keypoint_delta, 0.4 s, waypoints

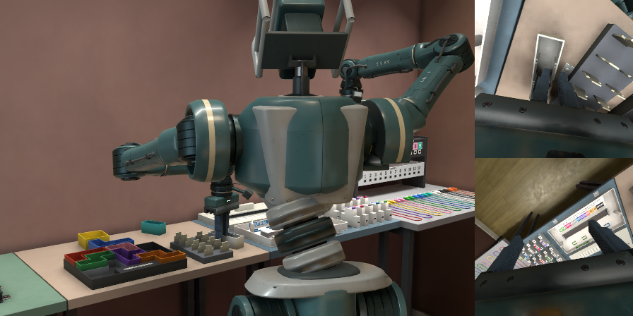R 335 200 1690, 0 100 0, -97 0 -24, 110. L -45 479 1653, 0 100 0, -60 0 -80, 16. Base. Camera 516, 0 15 99, 100 0 0

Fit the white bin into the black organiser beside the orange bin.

L500501500510499512491499486 B500500500
